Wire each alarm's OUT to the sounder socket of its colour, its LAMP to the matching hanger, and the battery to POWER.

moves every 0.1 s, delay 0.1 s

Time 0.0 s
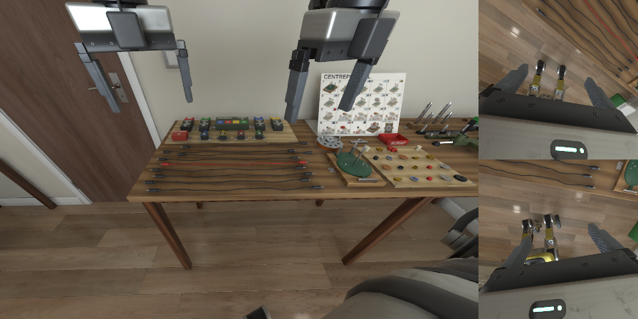C540 R534531315500600500592500538110e597486282 L461529322500600500592500539110e423487262 E477539

hold
B503500497
B512500491
B524500482
B536499473
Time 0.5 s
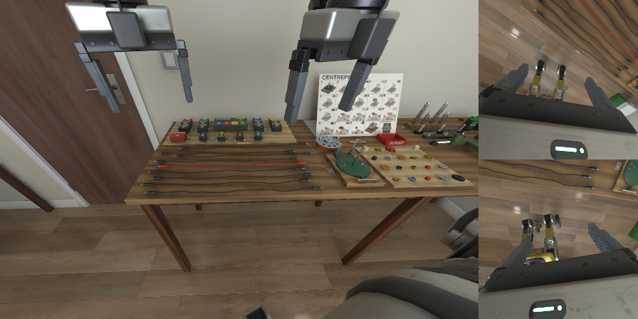C540 R534531315500600500592500538110e597486282 L461529322500600500592500539110e423487261 E477539

R500501502 B546498465
B554498459
L501501501 B561498454
B565497450
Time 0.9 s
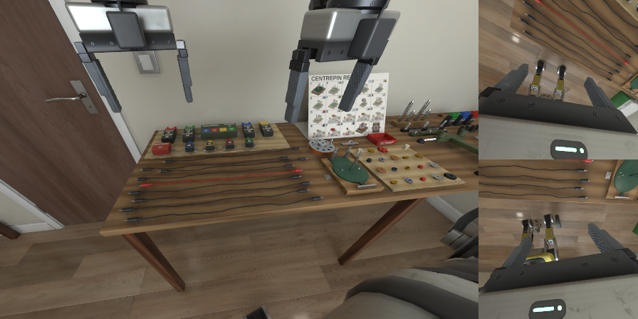C540 R534531315500600500592500538110e598486281 L461529322500600500592500539110e424487258 E477539

B567497448
R501500500 L501500501 B566497449
B563497451
B558497455
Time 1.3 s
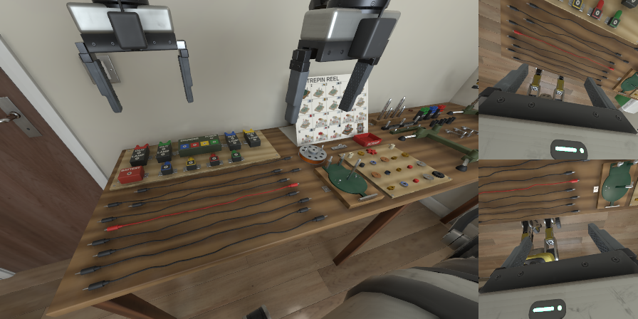C540 R534531315500600500592500538110e598486282 L462529322500600500592500539110e423487262 E477539

B551498460
B542498467
B532499475
B521500484
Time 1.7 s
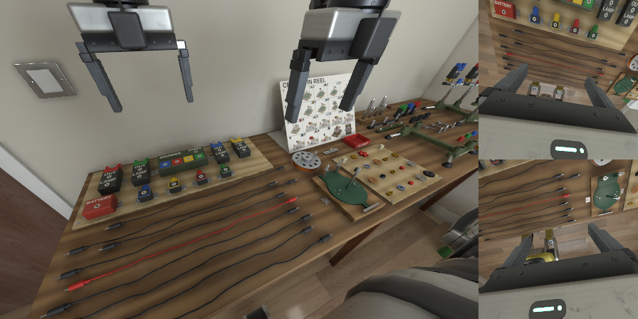C540 R534531315500600500592500538110e598486281 L462529322500600500592500539110e424487260 E477540

R500500499 L499499498 B509500493
L499499498
hold
hold
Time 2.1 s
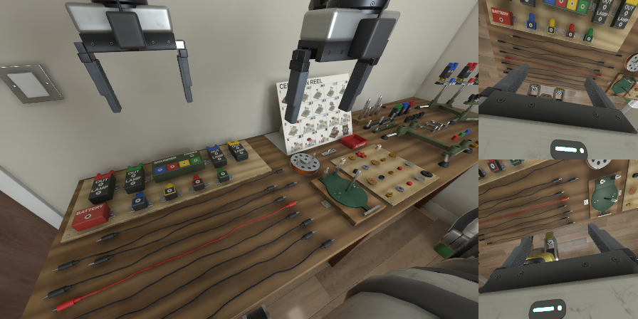C540 R534531315500600500592500538110e597486282 L461529322500600500592500539110e423487262 E477539

R499500501
hold
hold
hold
R500498500 L500498500
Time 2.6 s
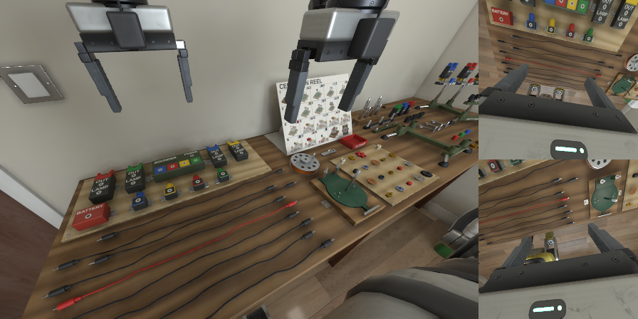C540 R534531315500600500592500538110e597486282 L461529322500600500592500539110e423487262 E477539

R500492500e500492500 L500492500e500492500
R500483500e500483500 L500483500e500483500
R500478500e500478500 L500478500e500478500
R500480500e500479500 L500480500e499479500
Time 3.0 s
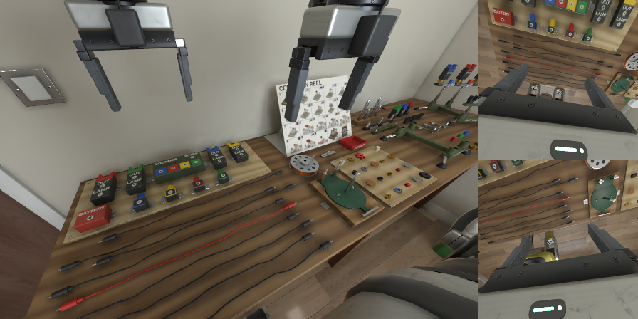C540 R534530315500600500592500538110e597486282 L461529322500600500592500539110e423487262 E477540

R500486500e501484500 L500486500e499484500
R500494500 L500494500
hold
hold
